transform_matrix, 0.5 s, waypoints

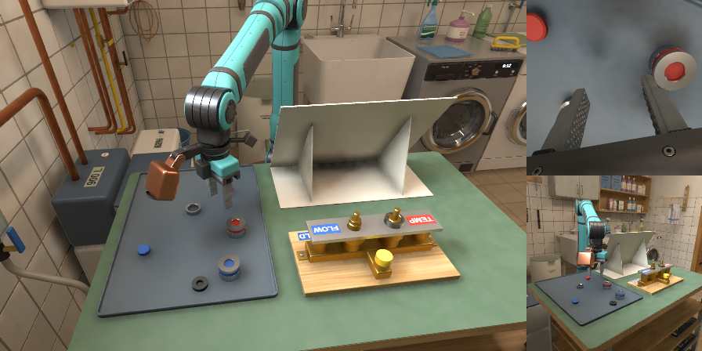R 585 -252 900, 0 1 -100, 83 55 0, 52. Base. Camera 1201 -222 1392, -81 10 -58, 12 99 0
matrix: -0.554 0.833 0.000 0.585 0.832 0.554 0.008 -0.252 0.006 0.004 -1.000 0.900; gripper: 0.052
base: 0.000 0.000 0.000

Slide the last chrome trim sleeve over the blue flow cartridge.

matrix: -0.568 0.823 0.001 0.554 0.823 0.568 -0.004 -0.325 -0.004 -0.001 -1.000 0.874
